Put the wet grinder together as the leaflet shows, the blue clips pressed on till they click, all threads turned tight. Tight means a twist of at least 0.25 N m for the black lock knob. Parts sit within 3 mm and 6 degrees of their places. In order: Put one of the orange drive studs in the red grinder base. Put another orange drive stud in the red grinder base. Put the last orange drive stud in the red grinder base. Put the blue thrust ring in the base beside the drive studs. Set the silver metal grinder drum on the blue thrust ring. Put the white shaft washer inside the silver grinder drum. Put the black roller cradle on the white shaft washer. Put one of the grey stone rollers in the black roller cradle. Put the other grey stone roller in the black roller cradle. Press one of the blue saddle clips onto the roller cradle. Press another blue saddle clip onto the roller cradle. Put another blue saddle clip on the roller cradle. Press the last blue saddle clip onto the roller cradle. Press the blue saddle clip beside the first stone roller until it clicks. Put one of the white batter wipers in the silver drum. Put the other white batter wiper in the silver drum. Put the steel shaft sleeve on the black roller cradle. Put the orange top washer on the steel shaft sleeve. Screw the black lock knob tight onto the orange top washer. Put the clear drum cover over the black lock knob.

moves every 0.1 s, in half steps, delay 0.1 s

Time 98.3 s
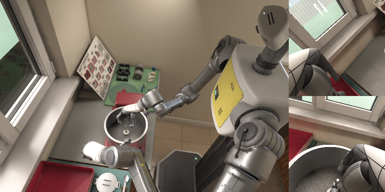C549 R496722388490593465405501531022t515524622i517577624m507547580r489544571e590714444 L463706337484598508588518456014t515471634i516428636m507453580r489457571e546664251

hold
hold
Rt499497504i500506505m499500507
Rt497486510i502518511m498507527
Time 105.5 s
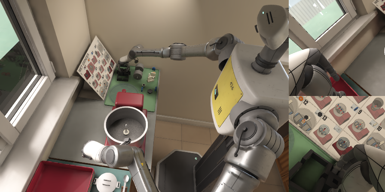C549 R480765545500600500400500503028t515528634i526572635m507572635r489544570e573679502 L463706338484598508588518456014t515471634i516428636m507453580r489457571e546664251

R501482498t503530489r500500497
R503460497t503530489i498484495m499485494r500500497
R503432493t503530490r500500497
R507408485t503530490r500500497
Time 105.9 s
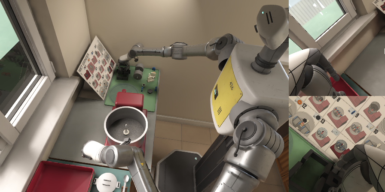C549 R480760545500600500400500503026t515529634i526572635m507572635r489544566e575679504 L463706338484598508588518456014t515471634i516428636m507453580r489457571e546664251

R507392469t503530489r500501497
R509388448t503529490i498485495m499486495r500501497
R508392427t503528491r500501497
R509402412t502527491r500501498
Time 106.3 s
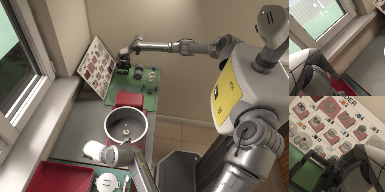C549 R481738537500600501400500504026t515529634i525572635m507572635r489545562e588676511 L463706338484598508588518456014t515471634i516428636m507453580r489457571e546664251

R511412401t502527491i498486496m500487495r500501499
R511422394t502527491r500502499
R512430389497500500500t502527491
R513438385t502526491
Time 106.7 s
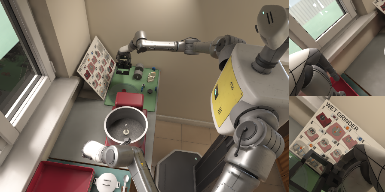C549 R483721517499600501400499504026t515529634i525571635m507572635r489546560e596675514 L463706338484598508588518456014t515471634i516428636m507453580r489457571e546664251

R511444381t502526491
R511448378498500499500t502526491i499487496m499488495
R512452376t502526491
R514458375t502526491
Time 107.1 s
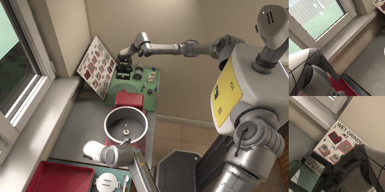C549 R485709493499600500400499504026t515529634i526571635m507572635r489547560e596678512 L463706338484598508588518456014t515471634i516428636m507453580r489457571e546664251

R512462374t502526491m499487495
R512466374t502526491
R513470372t502526491
R513472372t502526491
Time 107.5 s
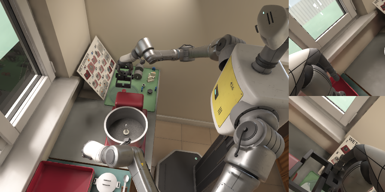C549 R488702467499600500400499504026t515529634i526571635m507572635r489547560e588683505 L463706338484598508588518456014t515471634i516428636m507453580r489457571e546664251

R512474371t502526491
R513480372t502526491
R515484370t502526491
R513488372t502526491
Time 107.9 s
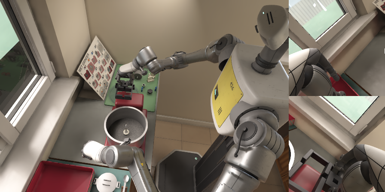C549 R490698440499600500400499504026t515529634i526571635m507572635r489547560e575689493 L463706338484598508588518456014t515471634i516428636m507453580r489457571e546664251

R513492372t502526491
R515496373500502500500t502526491e442514412
R515504373t502526491e449512410
R514514375498500499500t502526491e460514409
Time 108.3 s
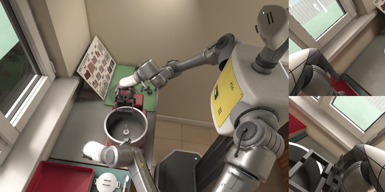C549 R493697413499600501400499505026t515529634i526571635m507572635r489547560e563693475 L463706338484598508588518456014t515471634i516428636m507453580r489457571e546664251

R515526386t502526491e475516416
R513540405t502526491e490516433
R509550435t502526491e505516458
R507550469t502526491e516514487
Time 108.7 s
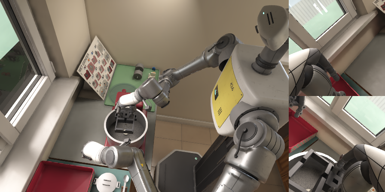C549 R495704390500600501400500505026t515529634i526571635m507572635r489547560e557696458 L463706337484598508588518456014t515471634i516428636m507453580r489457571e546664251

R505538494t502526491
R503518503t502526491
Rt502526491
Rt502526491
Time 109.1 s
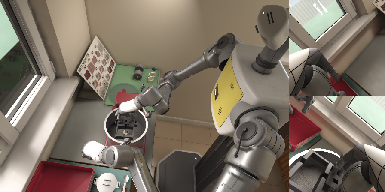C549 R496710388500600500400500505026t515529634i526571635m507572635r489547560e560698456 L463706338484598508588518456014t515471634i516428636m507453580r489457571e546664251

Rt502526491
Rt502526491
R502498504t502526491
R502498507t502526491
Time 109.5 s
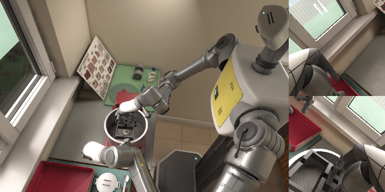C549 R495710387500600500400500505026t515529634i526571635m507572635r489547560e560698456 L463706337484598508588518456014t515471634i516428636m507453580r489457571e546664251

R502498507t502526491
R503498505t502526491
R503498503t502526491
Rt502526491
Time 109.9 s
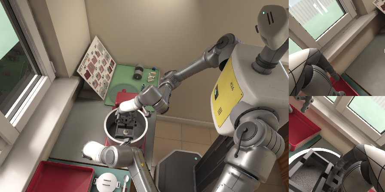C549 R496710388500600500400500505026t515529634i526571635m507572635r489547560e560698457 L463706337484598508588518456014t515471634i516428636m507453580r489457571e546664251

Rt502526491
R503508503t502526491
R504522501502502501500t502526491
R504532501t502526491
R503532500t502526491
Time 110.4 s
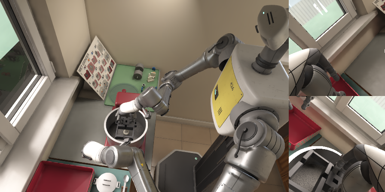C549 R496714388500600501400500506026t515529634i526571635m507572635r489547560e561699457 L463706337484598508588518456014t515471634i516428636m507453580r489457571e546664251

R502532501t502526491
R503534503t502526491
R503532503t502526491
R503532503t502526491
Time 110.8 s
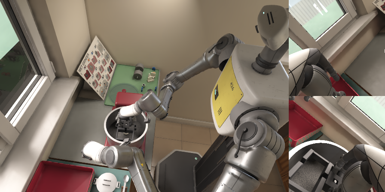C549 R496721388500600501400500506026t515529634i526571635m507572635r489547560e564701458 L463706337484598508588518456014t515471634i516428636m507453580r489457571e546664251

R502534501t502526491e507504508
R502534501t502526491
R503532503t502526491
R503528503t502526491
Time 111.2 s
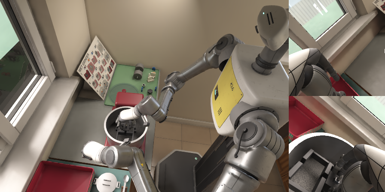C549 R496729388500600501400500506026t515529634i526571635m507572635r489547560e567702459 L463706337484598508588518456014t515471634i516428636m507453580r489457571e546664251

R503518503t502526491
Rt502526491
Rt502526491
Rt502526491i498486496
Rt502526491
R502500501t501514497i499493498m500494498
Rt500501500i500500499m500499500
Rt500499500i500501500m500501500
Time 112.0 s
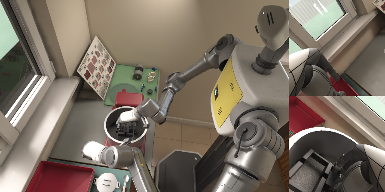C549 R496732388500600501400500506027t515528634i526572635m507572635r489547560e568703459 L463706337484598508588518456014t515471634i516428636m507453580r489457571e546664251

Ri500501500
R503498503t500500499i500501500m500501499
R503494503t500499500i500501500m500501500
R503478503t499496500i500505500m500505500r500500501
R502452501t499493500i500507500m500508500r500498505
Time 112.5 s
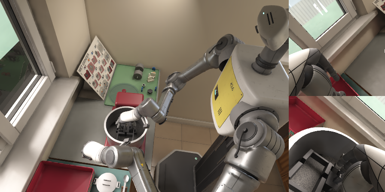C549 R496732388500600501400500506031t515526634i526574635m507574635r489547560e568703459 L463706337484598508588518456014t515471634i516428636m507453580r489457571e546664251

R504426508t499491500i500509500m500510500r500499505e473482501
R504404524t498490500i499510500m500510500r500499506e467476509
R507406555t498490500i499511500m500510500r500499505e478476531
R511426591t498490500i500511500m500510500r500498505e501480560
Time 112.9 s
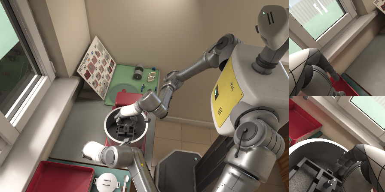C549 R496718390499600500400499506052t513517634i526584635m507585635r489546566e564700460 L463706337484598508588518456014t515471634i516428636m507453580r489457571e546664251

R515452618500502500500t498490500i500511500m500511500e525482584
R515476631t499492500r500499502
R516494633
R517504632501502498500
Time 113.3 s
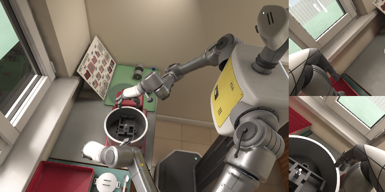C549 R498707412499600500400499507077t511505634i526598635m507598635r489543571e569697476 L463706338484598508588518456014t515471634i516428636m507453580r489457571e546664251

R515510631e575472594
R515516631e581466591
R515522631500502500500e587464583
R517526629e586462572
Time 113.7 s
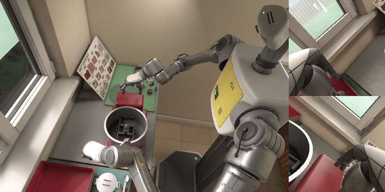C549 R501709440500600500400500507080t511503634i525599635m507599635r489543571e585692496 L463706338484598508588518456014t515471634i516428636m507453580r489457571e546664251

R515528628502502501500e582458564
R515530625502502501500e578458556
R515534625e573458546
R516536623500502500500e567458538
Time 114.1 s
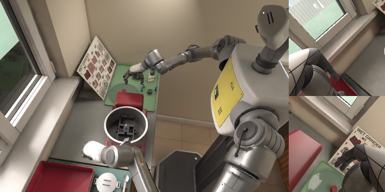C549 R504716467500600500400500508080t511503634i525599635m507599635r489543571e603683510 L463706338484598508588518456014t515471634i516428636m507453580r489457571e546664251

R515538625500504500500e557460531
R513540624e548462526
R514544622
R514546619502502501500
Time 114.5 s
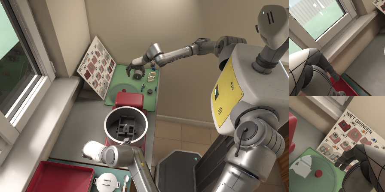C549 R506724493500600500400500510080t511503634i525599635m507599635r489543571e616674517 L463706338484598508588518456014t515471634i516428636m507453580r489457571e546664251

R514548619
R515552618502502501500
R515554609
R512556597
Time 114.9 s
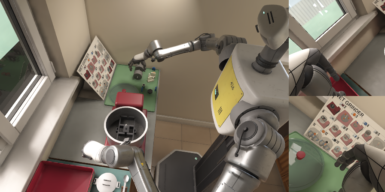C549 R509735518500600500401500511080t511503634i525599635m507599635r489543571e621668521 L463706338484598508588518456014t515471634i516428636m507453580r489457571e546664251

R508554570502502501500
R505552538
R504536511
R503516500
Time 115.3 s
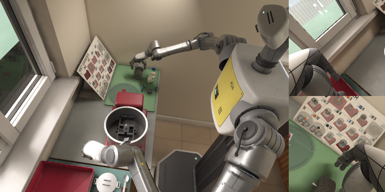C549 R510747534500600500401500512080t511503634i525599635m507599635r489543571e618668521 L463706338484598508588518456014t515471634i516428636m507453580r489457571e546664251

hold
hold
hold
hold
hold
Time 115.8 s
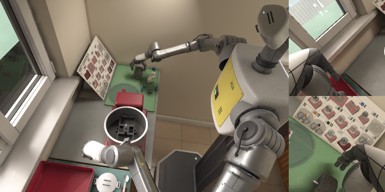C549 R510749534500600500401500512080t511503634i525599635m507599635r489543571e618669520 L463706338484598508588518456014t515471634i516428636m507453580r489457571e546664251

R501496493
hold
R501498496
hold
hold
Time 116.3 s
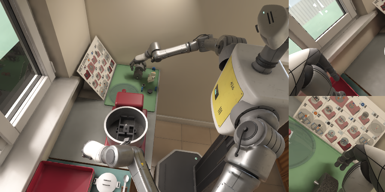C549 R510749534500600500401500512080t511503634i525599635m507599635r489543571e618670520 L463706338484598508588518456014t515471634i516428636m507453580r489457571e546664251

R501514498
R503532500
R503542500
R503542500
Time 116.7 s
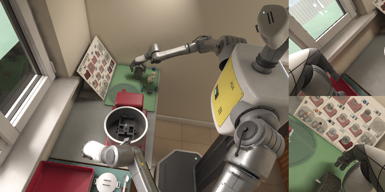C549 R510754534500600500401500512080t511503634i525599635m507599635r489543571e617672519 L463706338484598508588518456014t515471634i516428636m507453580r489457571e546664251

R501538498
R501530498
R501514498
R503504497
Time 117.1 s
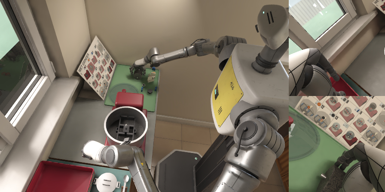C549 R510761534500600500401500512080t511503634i525599635m507599635r489543571e615676516 L463706338484598508588518456014t515471634i516428636m507453580r489457571e546664251

hold
hold
Rt500501500i500498500m500498500
Rt501505500i500495500m500495500
Rt501508500i500492500m500491500
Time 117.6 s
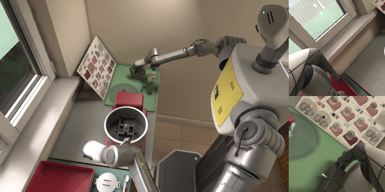C549 R510762534500600500401500512079t511503634i525598635m507598635r489543571e615676515 L463706338484598508588518456014t515471634i516428636m507453580r489457571e546664251

Rt502510500i500490500m500490500
Rt502511500i500495500m500494500
Rt500511500i500496500r500500499
Rt501523498i499491499m500491498r500500497
Rt502533495i499485499m499485497
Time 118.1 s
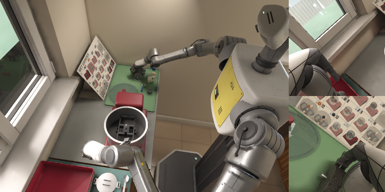C549 R510762534500600500401500512067t512508634i526592635m507592636r489543571e615676515 L463706338484598508588518456014t515471634i516428636m507453580r489457571e546664251

Rt502532495r500500497
Rt502534494i499482498m499483496r500500497
Rt502533494r500500497
Rt502533494r500500497
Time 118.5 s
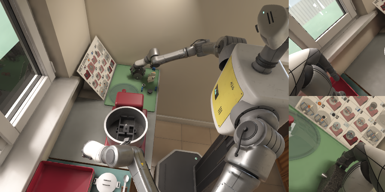C549 R510762534500600500401500512065t512510634i526592635m507592635r489543566e615676515 L463706338484598508588518456014t515471634i516428636m507453580r489457571e546664251

Rt502533495m500483497r500501497
R501494498t502534495r500501497
R501480498t502534494
R501460498t502534494r500501498
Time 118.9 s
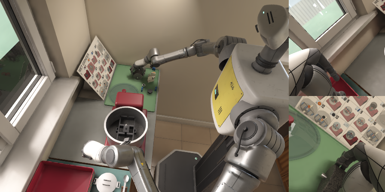C549 R510762534500600500401500512065t512510634i526591635m507591635r489544563e615676515 L463706338484598508588518456014t515471634i516428636m507453580r489457571e546664251

R501432498t502534494
R502408488t502534494r500501499
R497400459t502534494r500502499 L504498495500500500500
R493402425t502534494
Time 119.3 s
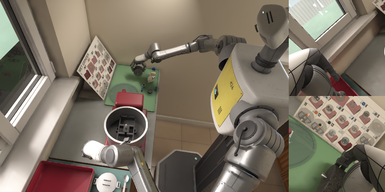C549 R510748533500600500401499512065t512510634i526591635m507591635r489545561e618671519 L463706338484598508588518456014t515471634i516428636m507453580r489457571e546664251

R490412404500498500500t502534494
R489418396t502534494
R489424393498498499500t502534494
R490428389t502534494
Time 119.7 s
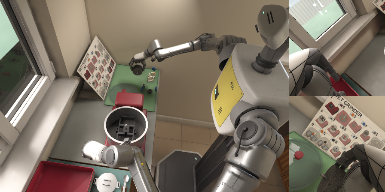C549 R508731513499600501401499511065t512510634i526591635m507591635r489547560e621668520 L463706338484598508588518456014t515471634i516428636m507453580r489457571e546664251

R488432388499498502500t503534494
R489434386499496502500t503534494
R489436386t503534494
R491438384t503534494
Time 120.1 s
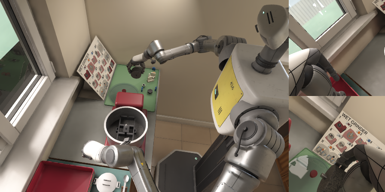C549 R506717491499600500400499510065t512510634i526591635m507591635r489547560e616672519 L463706338484598508588517456014t515471634i516428636m507453580r489457571e546664251

R489442383t503534494
R487444382500498500500t503534494e416526473
R487448382t503534494e407526466
R489452380498496499500t503534494e401528456
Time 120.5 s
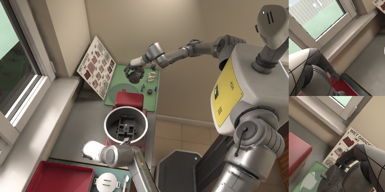C549 R503706466499600501400499509065t512510634i526591635m507591635r489547560e602677514 L463706338484598508588517456014t515471634i516428636m507453580r489457571e546664251

R490458379t503534494i498483499e399530444
R488462378t503534494e396528434 L503498500
R488468378500498500500t503534494e397526424
R488476378t503534494e403524416
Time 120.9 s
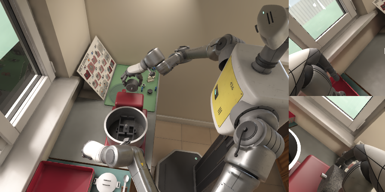C549 R500699441499600500400499508065t512510634i526591636m507591635r489547560e582684502 L463706338484598508588518456014t515471634i516428636m507453580r489457571e546664251

R490490376500498500500t503534494e412524408
R488506378t503534494e428522408
R489532386497496500500t503534494e453526415
R492556401t503534494e478528431
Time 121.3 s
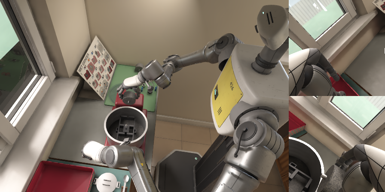C549 R497699415500600501400499507065t512510634i526591636m507591635r489547560e564689484 L463706338484598508588518456014t515471634i516428636m507453580r489457571e546664251

R497578431t503534494e505530455
R499584463t503534494e522526479
R502574488t503534494e527520496
R503554500499498502500t503534494
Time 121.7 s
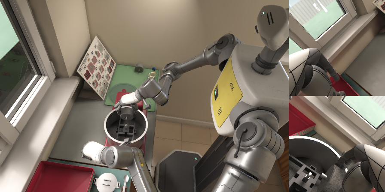C549 R496715402500600500400500505065t512510634i526591636m507591635r489547560e563695473 L463706337484598508588518456014t515471634i516428636m507453580r489457571e546664251

R503528505t503534494
Rt503534494
R503498503t503534494
Rt503534494
